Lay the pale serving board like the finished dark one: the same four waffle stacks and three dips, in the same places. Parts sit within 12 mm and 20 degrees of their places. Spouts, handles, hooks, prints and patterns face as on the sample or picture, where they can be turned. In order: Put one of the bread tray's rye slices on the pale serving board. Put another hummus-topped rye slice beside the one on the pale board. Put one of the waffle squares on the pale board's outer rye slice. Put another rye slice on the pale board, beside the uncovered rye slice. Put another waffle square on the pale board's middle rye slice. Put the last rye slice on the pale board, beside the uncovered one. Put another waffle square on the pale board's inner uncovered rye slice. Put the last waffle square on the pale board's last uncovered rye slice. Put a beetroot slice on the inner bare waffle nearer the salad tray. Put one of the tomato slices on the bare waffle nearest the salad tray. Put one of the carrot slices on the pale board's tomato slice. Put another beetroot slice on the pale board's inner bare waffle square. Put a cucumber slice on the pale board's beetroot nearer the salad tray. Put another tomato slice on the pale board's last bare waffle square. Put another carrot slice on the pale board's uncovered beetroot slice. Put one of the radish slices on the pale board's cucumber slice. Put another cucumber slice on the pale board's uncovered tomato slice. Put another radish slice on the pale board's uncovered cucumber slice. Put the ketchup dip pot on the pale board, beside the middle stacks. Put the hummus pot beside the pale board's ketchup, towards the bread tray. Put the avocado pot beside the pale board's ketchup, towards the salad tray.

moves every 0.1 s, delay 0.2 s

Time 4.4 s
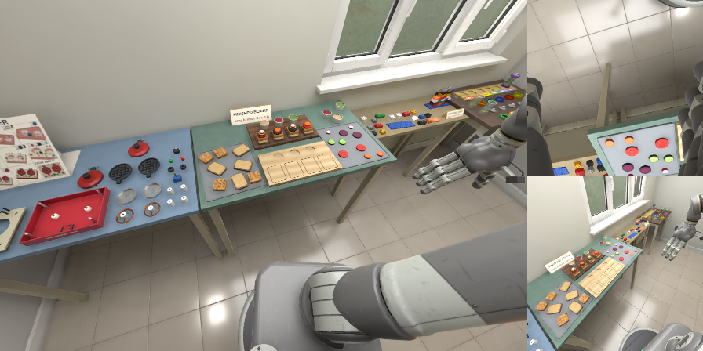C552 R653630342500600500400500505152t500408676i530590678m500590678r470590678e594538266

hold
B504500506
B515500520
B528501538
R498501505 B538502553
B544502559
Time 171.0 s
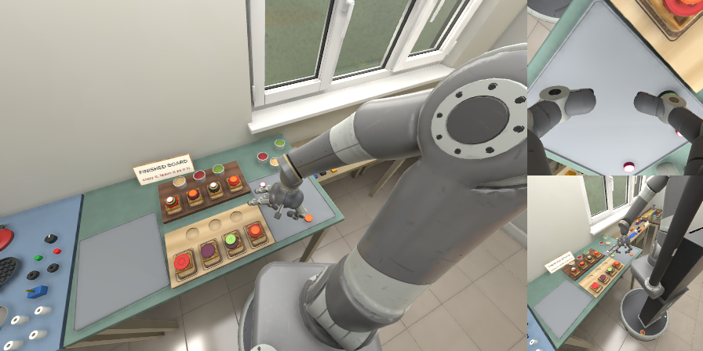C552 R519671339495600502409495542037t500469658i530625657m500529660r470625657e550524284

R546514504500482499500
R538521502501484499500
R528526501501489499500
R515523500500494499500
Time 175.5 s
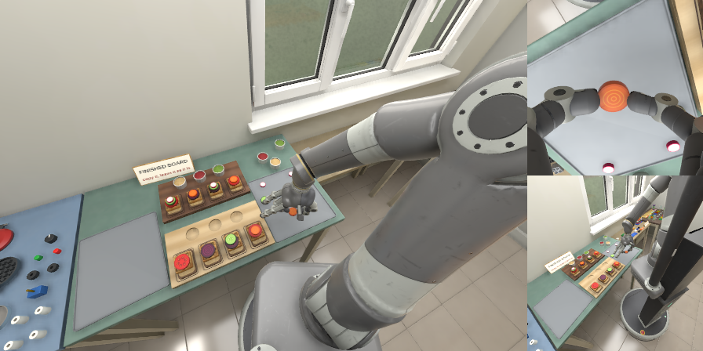C552 R524672339497600500401497511026t500473658i530613666m500522661r470610667e556525284

R448499486500503501500
R449500483
R449500482499502501500
R451500480499503501500
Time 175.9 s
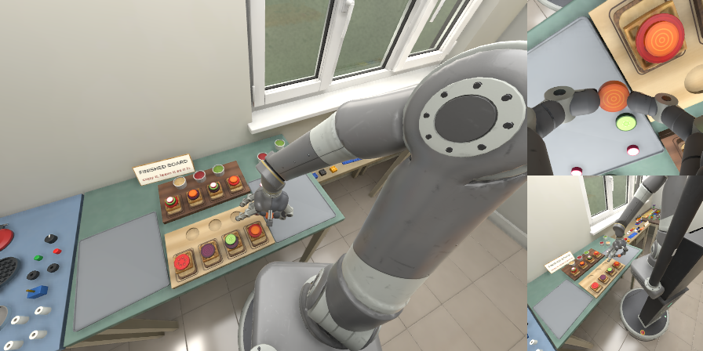C552 R498670333497600501401497516026t500473658i530613666m500522661r470610667e545525289

R451501478500502501500
R452500476500502501500
R453500473500502501500
R455500472500502501500
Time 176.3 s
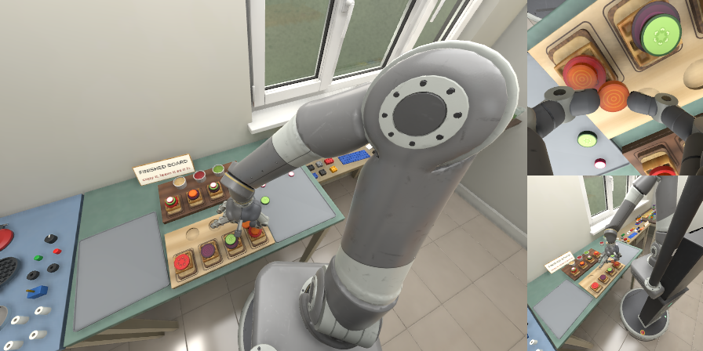C552 R476671323497600501402497519026t500473658i530613666m500522661r470610667e535527294

R457500471500502501500
R462501472500502501500
R468502476500502501500
R478505482e484507509
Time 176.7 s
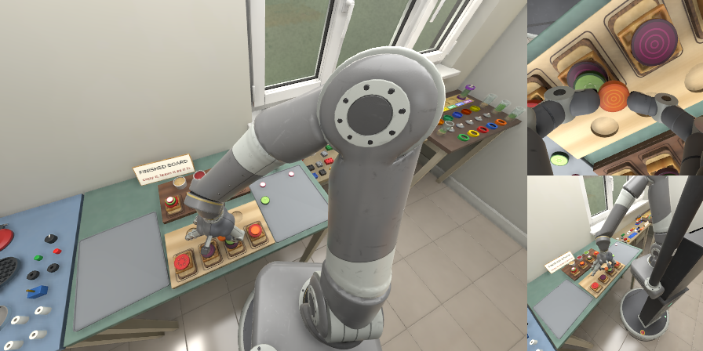C552 R457671311497600501403497523026t500473658i530613666m500522661r470610667e524529298

R488506490
R495505496
hold
R500500500500500500500
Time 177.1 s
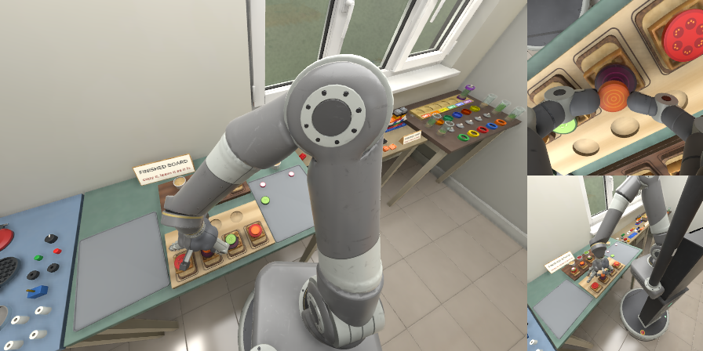C552 R449673305497600501403496525026t500473658i530613666m500522661r470610667e519532300

hold
hold
R501503500
R501507500
R500509500
